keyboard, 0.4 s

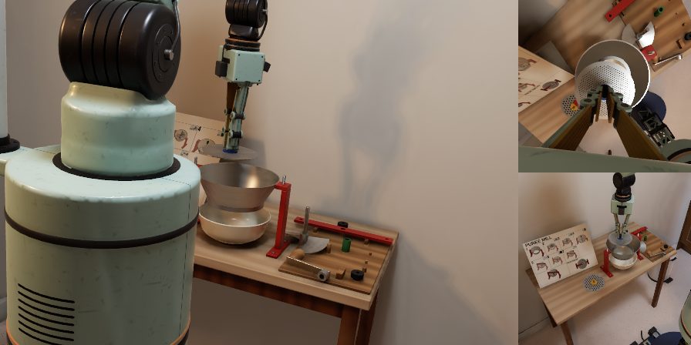R -36 357 1495, -2 100 1, 41 1 -91, 10. Camera 623, 3 28 96, 99 -11 0

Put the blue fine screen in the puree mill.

> d20 f30 s6 x10
